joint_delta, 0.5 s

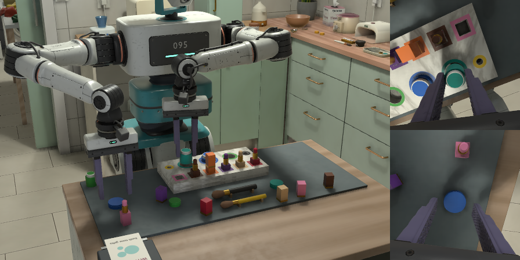R joints 104 56 -112 98 -84 78 -139, 472 -312 51, 0 0 -100, -1 -100 0, 63. L joints 97 1 -96 93 97 -84 76, 372 -72 79, 1 0 -100, -27 -96 0, 36. Torso joints 306. Base. Camera 1631 -549 698, -86 35 -38, 38 93 -1

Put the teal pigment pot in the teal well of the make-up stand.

R495499499500496494502500 L496503497505495503502491 B500500500
